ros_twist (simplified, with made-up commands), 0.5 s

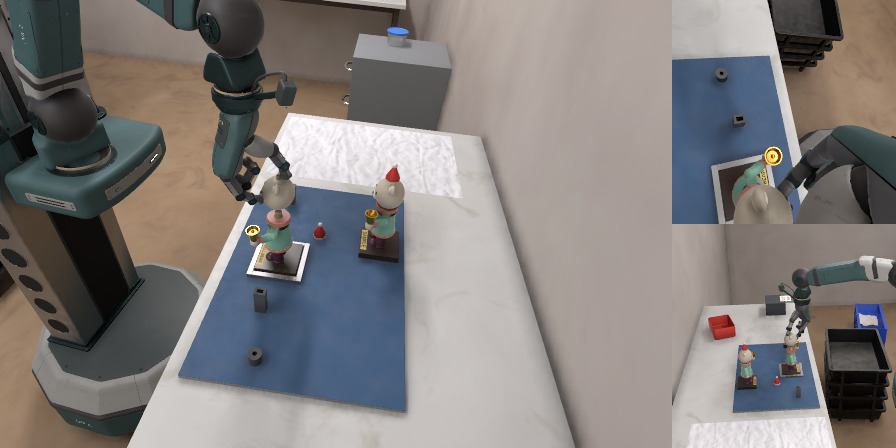R 545 -137 180, 44 41 -80, -59 -54 -60, 26, tips 15 18 124, 15 74 125, 6 44 63. Camera 733 -616 554, -12 74 -66, 97 23 7

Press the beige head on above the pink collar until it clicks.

twist: {linear: {x: -0.001, y: -0.001, z: -0.009}, angular: {x: 0.00, y: -0.01, z: -0.10}}
gripper: {position: 0.010}
thumb: {thumb_x: 0.000, thumb_y: 0.000, thumb_z: 0.000}
index: {index_x: 0.000, index_y: 0.000, index_z: 0.000}
middle: {middle_x: 0.000, middle_y: 0.000, middle_z: 0.000}
